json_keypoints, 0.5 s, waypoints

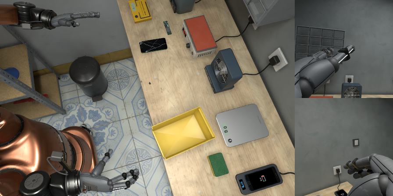R 515 -155 1296, 79 43 -44, 59 -74 33, 81, tips 13 -10 103, 18 89 104, 3 90 105, -11 90 102. L 479 290 1269, 45 -80 -39, -86 -28 -43, 44, tips 61 -69 75, 28 -121 80, 4 -130 84, -19 -121 83. Camera 580 -173 1900, 8 28 -96, 96 -27 0
{"right": {"points": [420.2, -206.3, 1348.6, 485.3, -117.2, 1279.5, 544.3, -191.8, 1312.3], "thumb": [12.5, -10.3, 103.3], "index": [17.8, 89.0, 104.3], "middle": [3.3, 89.6, 105.3], "ring": [-10.6, 89.9, 102.2]}, "left": {"points": [424.0, 386.1, 1315.5, 451.2, 281.0, 1255.2, 505.9, 298.6, 1283.0], "thumb": [60.9, -69.3, 75.3], "index": [28.5, -121.1, 80.4], "middle": [4.2, -130.4, 83.8], "ring": [-18.6, -120.6, 83.1]}}

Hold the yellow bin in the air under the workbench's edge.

{"right": {"points": [430.3, -202.7, 1337.1, 496.6, -123.0, 1264.4, 546.8, -179.8, 1293.2], "thumb": [12.6, 3.2, 104.7], "index": [17.7, 74.0, 105.9], "middle": [3.3, 76.0, 105.3], "ring": [-10.5, 76.2, 102.3]}, "left": {"points": [424.1, 386.1, 1315.4, 454.3, 282.0, 1256.7, 502.9, 297.6, 1281.4], "thumb": [57.3, -73.0, 73.7], "index": [28.7, -119.2, 82.9], "middle": [4.3, -126.5, 88.4], "ring": [-19.0, -120.0, 82.9]}}
